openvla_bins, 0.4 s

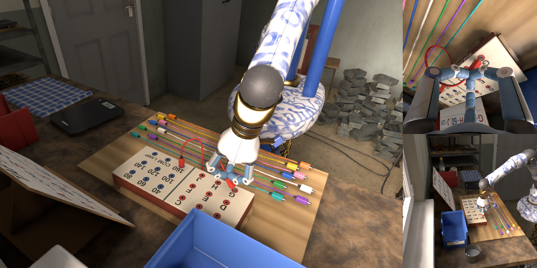R 62 100 618, -17 73 66, -29 61 -74, 1, tips 0 -9 133, 6 3 131, -7 6 133. Base. Camera 521, 3 -82 -58

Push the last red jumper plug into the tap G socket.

138 130 121 113 138 114 0 128 129 127 126 127 126 130 127 126 128 128 128
